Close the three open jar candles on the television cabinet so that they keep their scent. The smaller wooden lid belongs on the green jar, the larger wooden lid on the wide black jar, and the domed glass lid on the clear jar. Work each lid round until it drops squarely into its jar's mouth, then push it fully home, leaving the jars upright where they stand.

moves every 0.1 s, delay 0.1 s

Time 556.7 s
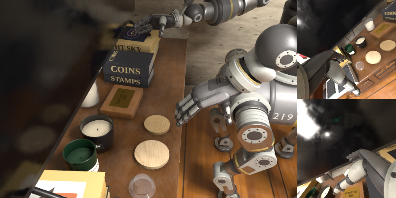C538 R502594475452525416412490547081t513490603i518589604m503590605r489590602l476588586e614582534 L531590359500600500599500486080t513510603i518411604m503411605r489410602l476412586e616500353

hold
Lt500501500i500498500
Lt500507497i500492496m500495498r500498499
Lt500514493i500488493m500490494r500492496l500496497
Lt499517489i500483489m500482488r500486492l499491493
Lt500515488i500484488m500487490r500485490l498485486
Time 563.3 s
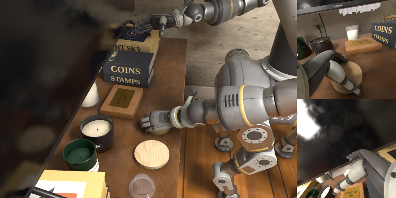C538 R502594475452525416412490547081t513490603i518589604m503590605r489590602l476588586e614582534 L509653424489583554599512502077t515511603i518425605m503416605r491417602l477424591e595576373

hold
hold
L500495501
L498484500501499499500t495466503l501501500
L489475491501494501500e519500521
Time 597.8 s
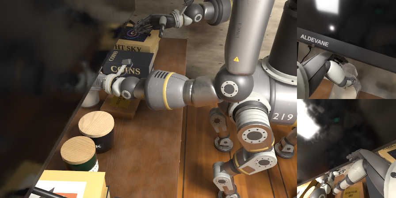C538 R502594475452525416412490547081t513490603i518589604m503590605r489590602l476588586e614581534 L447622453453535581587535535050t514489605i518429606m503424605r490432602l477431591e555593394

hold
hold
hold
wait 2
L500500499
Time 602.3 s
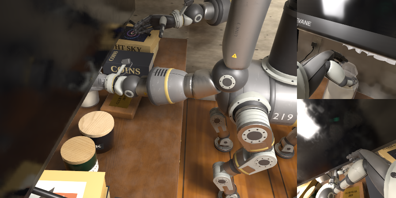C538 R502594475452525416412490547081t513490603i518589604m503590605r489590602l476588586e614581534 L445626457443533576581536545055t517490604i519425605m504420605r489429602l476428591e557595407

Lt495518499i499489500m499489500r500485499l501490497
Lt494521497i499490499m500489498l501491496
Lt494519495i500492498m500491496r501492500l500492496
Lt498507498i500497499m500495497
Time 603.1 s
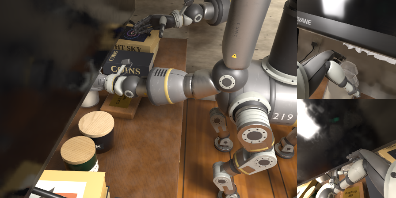C538 R502594475452525416412490547081t513490603i518589604m503590605r489590602l476588586e614581534 L445626457444533576582536545080t512512603i518411604m503405602r490412602l476413586e557595407

Lm500503502e504500509
Lm500503501
L503500496m500503501e506500504
L508498487m500503501
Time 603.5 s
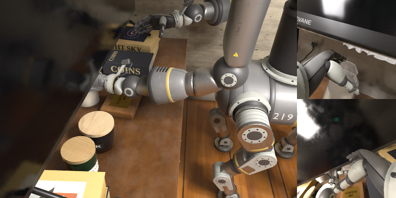C538 R502594475452525416412490547081t513490603i518589604m503590605r489590602l476588586e614581534 L445626457444533576582536545080t512509604i518412605m503409605r490412602l476414587e558595410

L512496478
L514495473
L519498474499500499500
L529504479498499496500
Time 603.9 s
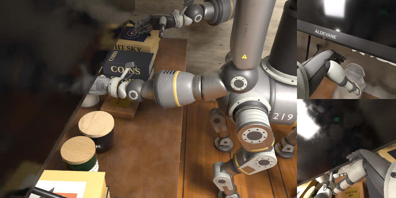C538 R502594475452525416412490547081t513490603i518589604m503590605r489590602l476588586e614581534 L450625448444533576582536545080t512509604i518412605m503412605r490412602l476414587e564594404

L538507484496498493500
L543507486494498492500
L544503486494498491500
L543494484494498490500
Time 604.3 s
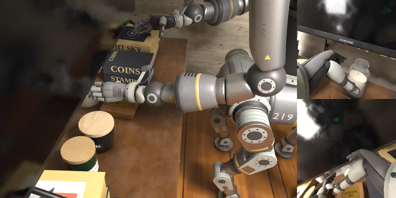C538 R502594475452525416412490547081t513490603i518589604m503590605r489590602l476588586e614581534 L466627440445543572584531545080t512509604i518412605m503412606r490412602l476414587e579591398

L540486482493498490500
L538481481493498489500
L537477481493498489500
L537476481493498490500
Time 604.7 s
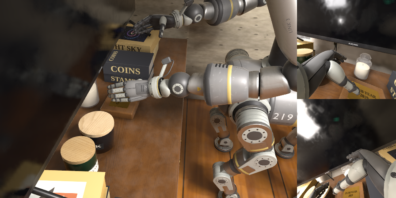C538 R502594475452525416412490547081t513490603i518589604m503590605r489590602l476588586e614581534 L484623432451558565587522545080t512509604i518412605m503412606r490412602l476414587e598583391

L536477482493498490500
L532478484494498490500
L528481486495498492500
L522485489496499494500
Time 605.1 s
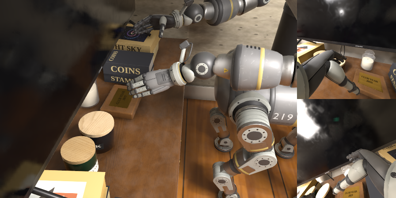C538 R502594475452525416412490547081t513490603i518589604m503590605r489590602l476588586e614581534 L500613424460572557588512546080t512509604i518412605m503412606r490412602l476414587e612570384

L515490493497499496500
L507496496
L502499499500500499500
hold
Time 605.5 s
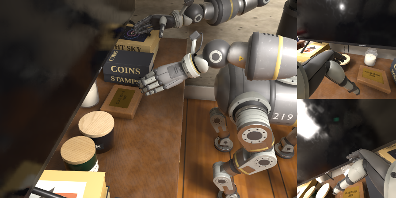C538 R502594475452525416412490547081t513490603i518589604m503590605r489590602l476588586e614581534 L507608420464577553588509547080t512509604i518412605m503412606r490412602l476414587e618564383

hold
hold
hold
hold
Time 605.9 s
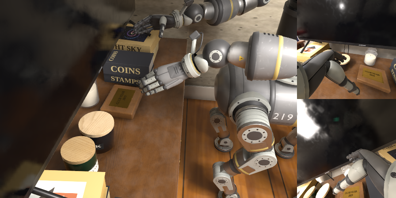C538 R502594475452525416412490547081t513490603i518589604m503590605r489590602l476588586e614581534 L507608420464577553588508547080t512509604i518412605m503412606r490412602l476414587e617564382

hold
hold
hold
hold
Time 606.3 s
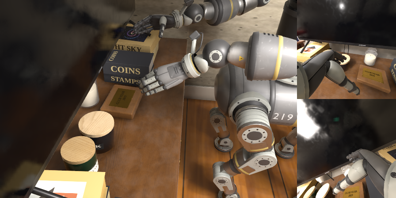C538 R502594475452525416412490547081t513490603i518589604m503590605r489590602l476588586e614581534 L507608420464577553588508547080t512509604i518412605m503412606r490412602l476414587e617564382

hold
hold
hold
hold
